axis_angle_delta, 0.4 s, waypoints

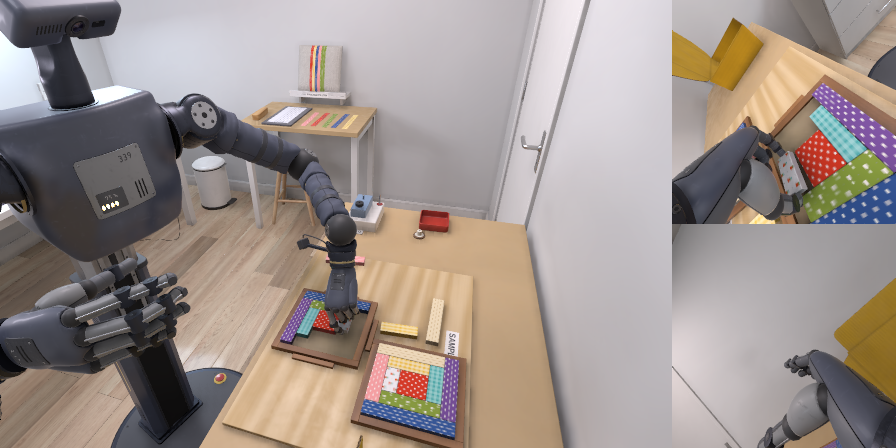R 494 -166 482, 10 99 5, 96 -11 26, 96, tips 15 -12 123, 21 106 124, 4 106 125, -13 107 122, -28 104 102. L 471 246 52, 15 22 -96, -30 94 17, 37, tips 15 -11 124, 15 -81 125, 6 -45 63, -10 -42 56, -22 -42 51. Base. Camera 860 -313 751, -50 69 -53, 82 57 -3

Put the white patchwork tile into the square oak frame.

right position: 0.0 0.0 0.0
left position: -0.3 0.1 -1.2; rotation: 0.83 -0.55 0.07 0.5; gripper: 2.2; thumb: 0.0 -0.9 -0.1; index: 0.1 0.9 -0.1; ring: 0.0 0.0 0.0; little: 0.1 0.1 0.0
base: 0.0 0.0 0.0
